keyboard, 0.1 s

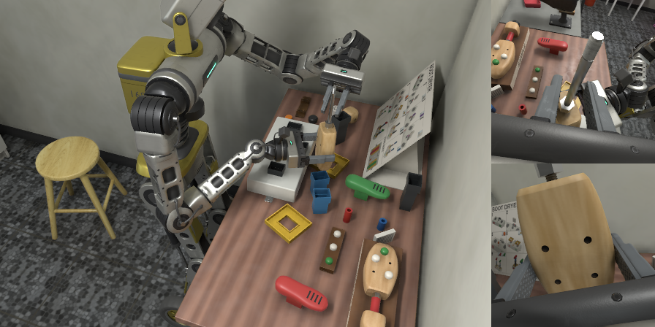R 231 831 912, 100 0 7, 7 -1 -100, 83. L 225 698 913, -37 50 -78, -90 0 43, 28. Base. Camera 1037, 0 70 71, 100 1 0

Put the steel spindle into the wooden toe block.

R> x10 L> r1 x4
